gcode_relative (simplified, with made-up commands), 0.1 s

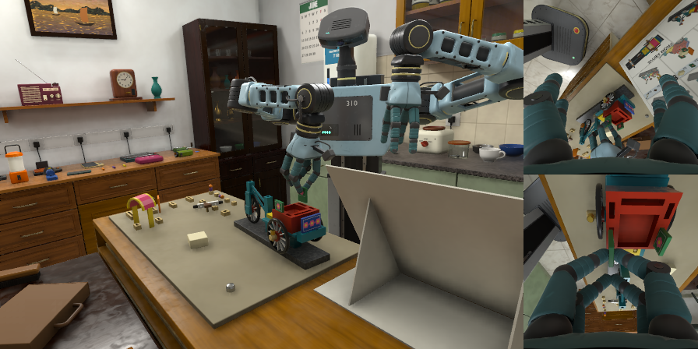R 464 -17 177, -10 -25 -96, 89 -46 3, 0, tips 19 -8 131, 19 9 131, -19 6 130, -19 -5 130. L 415 209 280, 3 -8 -100, 95 30 0, 112, tips 19 66 131, 19 -66 131, -19 -66 131, -19 66 131. Base. Camera 1230 300 404, -85 -47 -23, -47 88 -6

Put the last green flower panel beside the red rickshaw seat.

T1 G91 G1 X-0.8 Y-0.9 Z-0.6 A0.0 B0.0 C0.0 S0.0
